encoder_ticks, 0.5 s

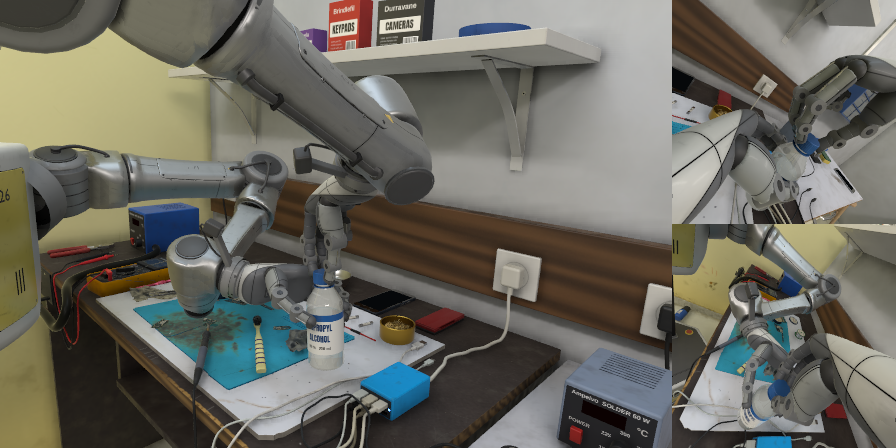R joints 122 40 -125 84 -2 56 87, 573 40 959, 0 0 -100, -38 92 0, 20, tips 16 33 133, 26 70 135, 6 69 134, -11 47 60. L joints 79 53 -106 138 -16 -89 -164, 577 37 898, 61 -75 -25, -77 -63 0, 42, tips 14 -21 134, 25 -78 135, 7 -80 135, -11 -80 131. Torso joints 536. Camera 589 -578 1163, 0 98 -22, 100 1 3
3437,2498,625,3006,2031,2683,3043,20,16,33,133,26,70,135,6,69,134,-11,47,60,2944,2645,839,3613,1865,1041,182,42,14,-21,134,25,-78,135,7,-80,135,-11,-80,131,536

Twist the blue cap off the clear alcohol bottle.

3437,2500,624,3005,2030,2684,3043,5,18,63,121,23,53,129,6,57,128,-11,46,61,2945,2646,839,3614,1868,1040,182,27,13,-55,124,23,-60,131,6,-68,132,-11,-75,130,536
